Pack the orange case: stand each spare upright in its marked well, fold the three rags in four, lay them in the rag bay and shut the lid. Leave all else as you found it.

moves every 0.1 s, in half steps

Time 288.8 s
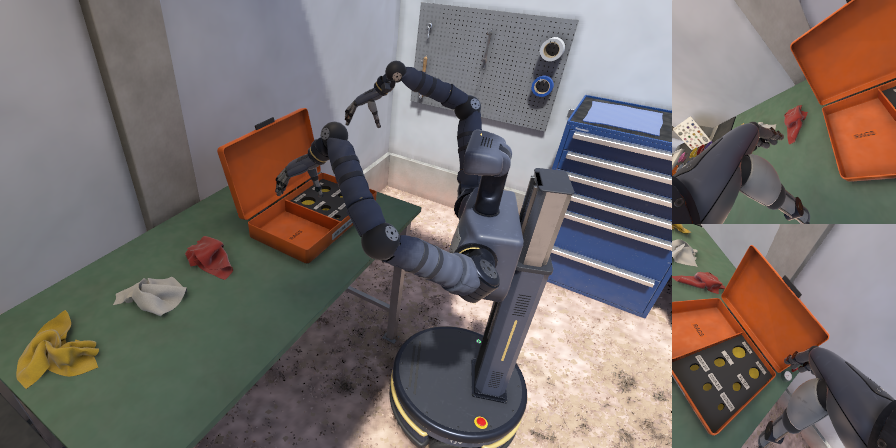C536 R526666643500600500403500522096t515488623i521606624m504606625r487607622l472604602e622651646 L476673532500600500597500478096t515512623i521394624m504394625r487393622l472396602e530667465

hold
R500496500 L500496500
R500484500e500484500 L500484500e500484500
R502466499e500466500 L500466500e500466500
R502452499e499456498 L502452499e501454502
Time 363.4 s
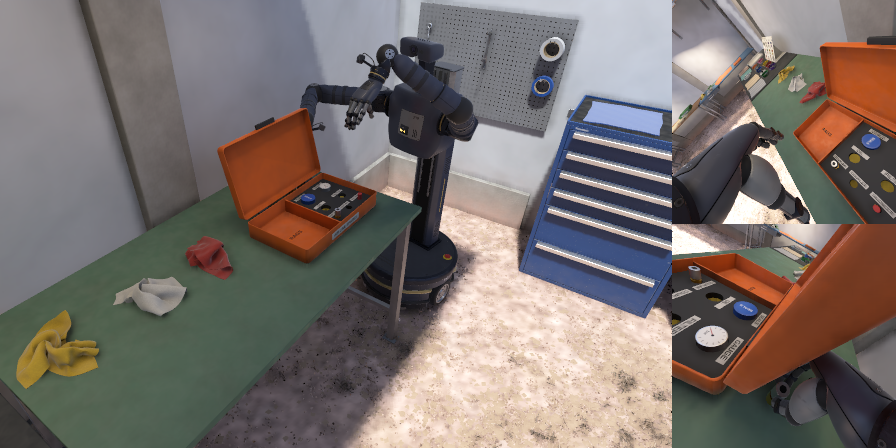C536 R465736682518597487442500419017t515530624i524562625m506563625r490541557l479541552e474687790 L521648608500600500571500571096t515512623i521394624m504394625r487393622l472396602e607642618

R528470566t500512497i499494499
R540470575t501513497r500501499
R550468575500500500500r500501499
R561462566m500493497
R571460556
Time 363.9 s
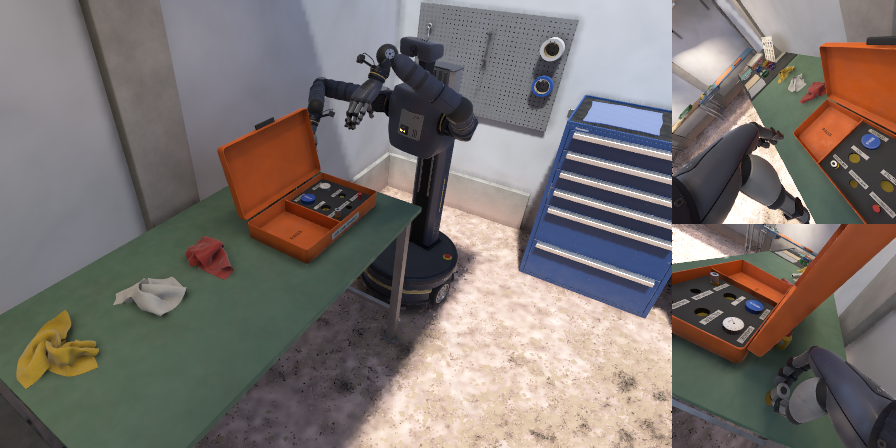C536 R476727701518597487441499419016t515531625i524561626m506564626r490542556l478542551e483685808 L521648609500600500571500571096t515512623i521394624m504394625r487393622l472396602e607642618

R576462527502504499500
R580472486502510499500e485488474
R584480455502512499500e458484432
R583484441500514500500e448478406
R581484438500516500500
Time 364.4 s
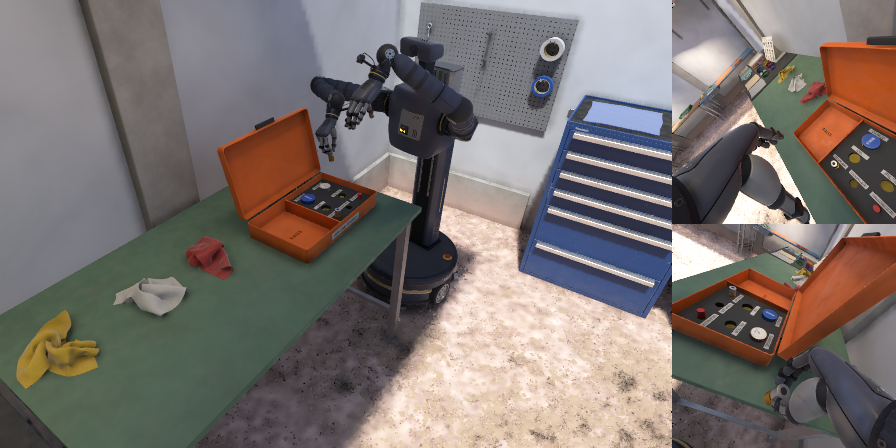C536 R497720697517598485434500424016t515531625i524560625m506564626r490542556l478542551e478682800 L521648608500600500571500571096t515512623i521394624m504394625r487393622l472396602e607642618

R579484439500516500500
R568486430500514500500t499512497m500491497
R547492416501512502500
R531494406500512503500e496476360
R524496403500510503500e508476373
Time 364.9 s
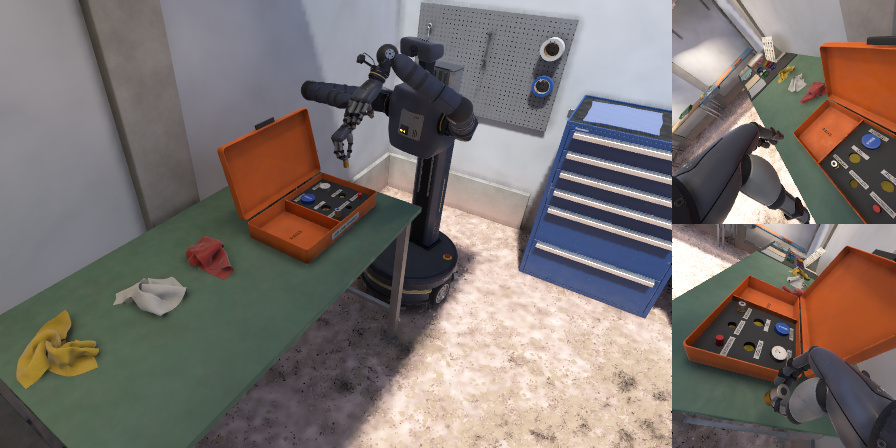C536 R512718677513598484425499434016t514531625i524560625m506564626r490542556l478542551e470675762 L521648608500600500571500571096t515512623i521394624m504394625r487393622l472396602e607642618

R523496402500510503500
R524496403500512503500
R523496402498512504500
R521496403498510504500
R514500403498508504500e538492415
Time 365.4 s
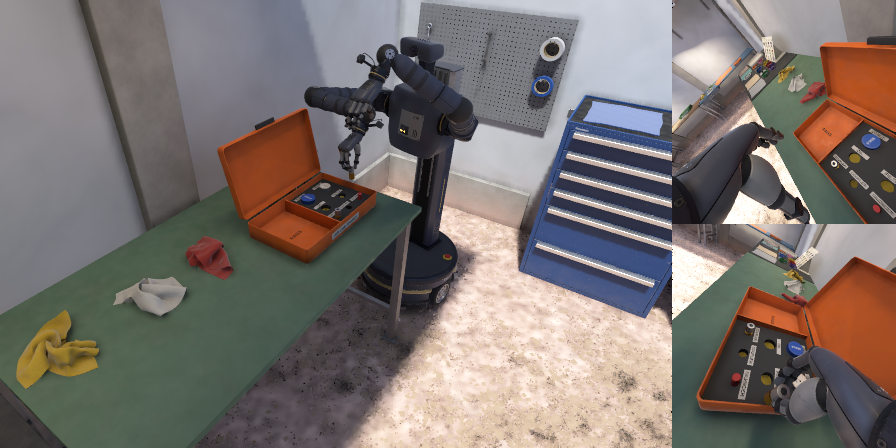C536 R518717650509598482419497441016t514531625i524560625m506564626r490542556l478542551e477673732 L521648608500600500571500571096t515512623i521394624m504394625r487393622l472396602e607642618

R502504405500506503500
R495504411
R491506419
R489508430
R491508442
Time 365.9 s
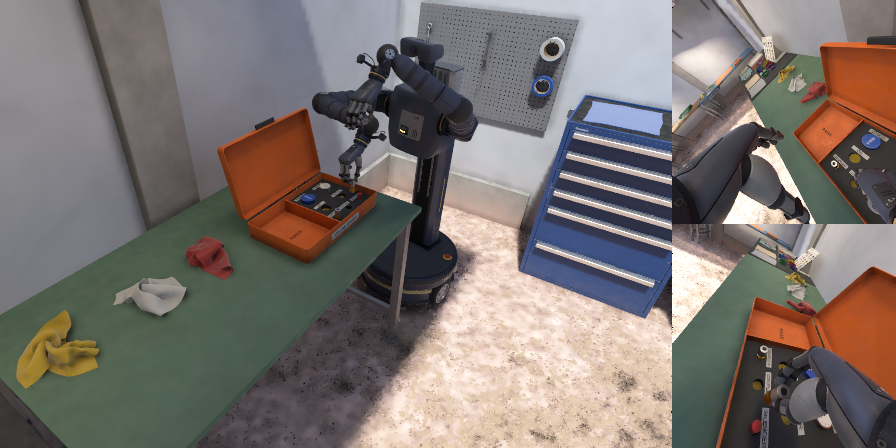C536 R517718627508598483417496444016t514531625i524560625m506564626r490542556l478542551e487674716 L521648608500600500571500571096t515512623i521394624m504394625r487393622l472396602e607642619

R490510455
R491518469t501512496i500498499
R494526482e505510491
R494530489e502508496
R495530494
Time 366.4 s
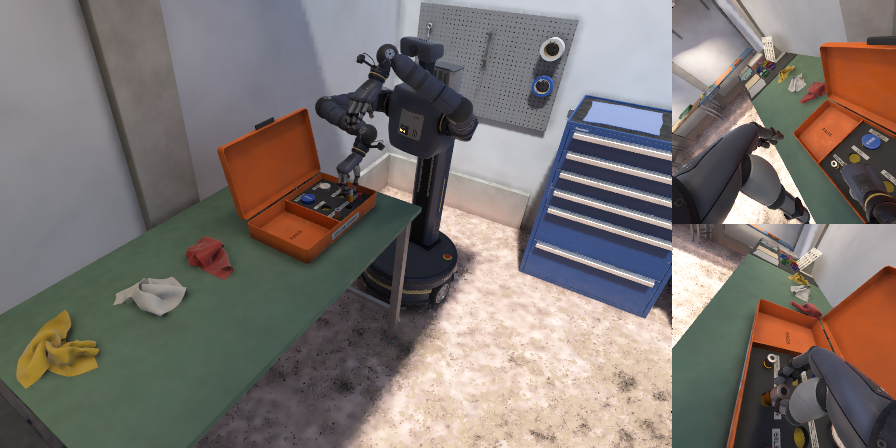C536 R516724619507598482418496443016t515531624i524560625m506564626r490542556l478542551e490676711 L521648608500600500571500571096t515512623i521394624m504394625r487393622l472396602e607642618

R496530495
R496526495
R498518497
R499510498498500501500
hold
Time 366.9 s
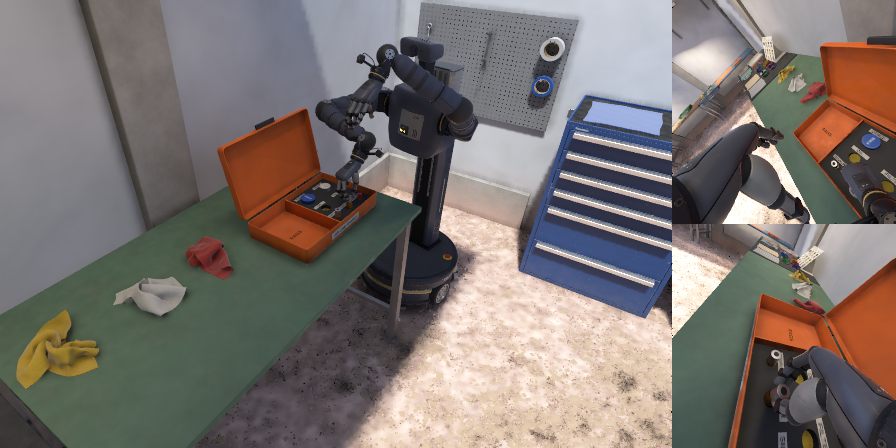C536 R515730618507598482418496444016t515531624i524560625m506564626r490542556l478542551e490680711 L521648608500600500571500571096t515512623i521394624m504394625r487393622l472396602e607642618

hold
hold
R502496499505500504500
R505494496512500509500
R506494495515500513500
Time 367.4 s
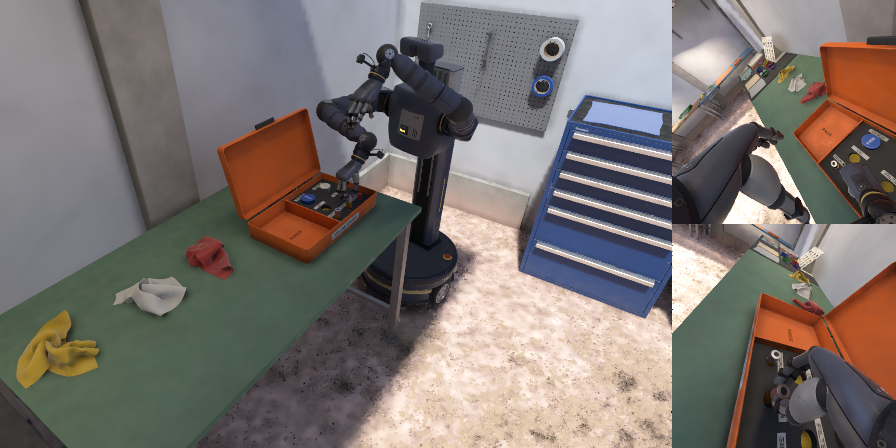C536 R515730618504599486418495443016t515531624i524560625m506564626r490542556l478542551e492679709 L521648609500600500571500571096t515512623i521394624m504394625r487393622l472396602e607642618

R506496495514500515500
R505496496510500510500m499490496
R503498498506500505500
hold
R501500502501500502500
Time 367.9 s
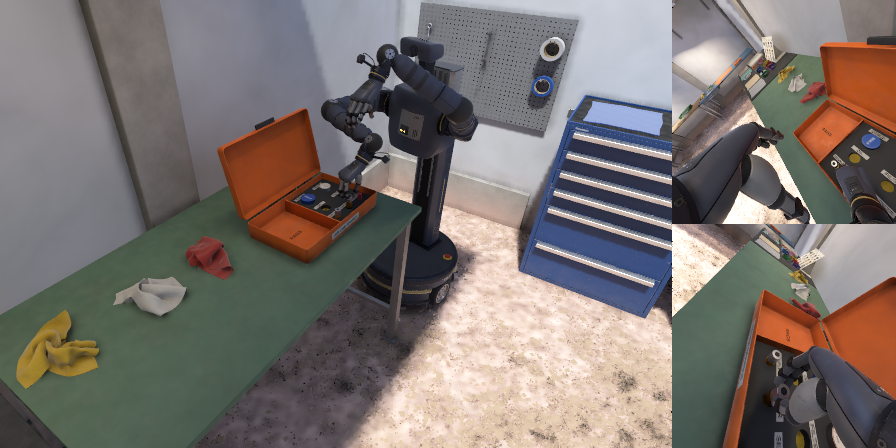C536 R516729617497600494418494443016t515531624i524560625m506564626r490542556l478542551e496677704 L521648608500600500571500571096t515512623i521394624m504394625r487393622l472396602e607642618

hold
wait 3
R500500500
R500502500
hold
R500506500t499511497
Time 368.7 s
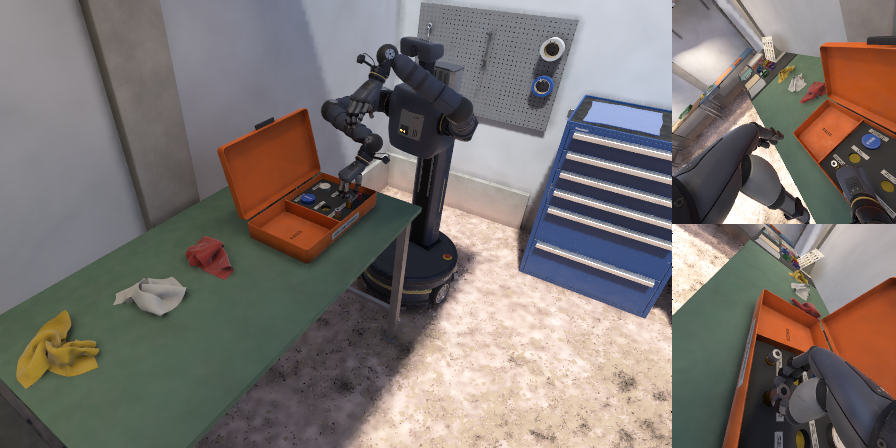C536 R516730617496600494418493443016t515531624i524560625m505564626r490542556l478542551e496677704 L521648608500600500571500571096t515512623i521394624m504394625r487393622l472396602e607642618

R500510500
R501512502
R501512502
R500512500
R500510500
